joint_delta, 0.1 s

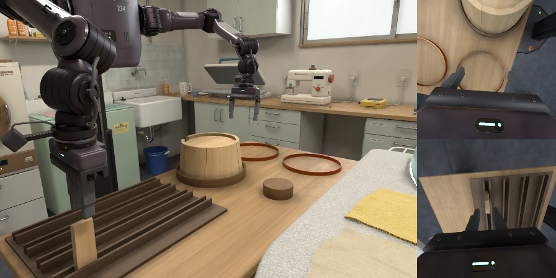R joints 89 37 -129 43 -66 29 17, 562 -446 155, -11 1 -99, -99 10 11, 30. L joints 101 68 -127 96 -57 12 -150, 450 357 171, 0 -21 -98, -100 -4 0, 100. Torso joints 866. Base. Camera 1026 -700 401, -56 79 -26, 82 57 -3

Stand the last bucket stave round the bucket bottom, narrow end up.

R466502543477492473478500 L502501501501497500500500 T498 B500500500
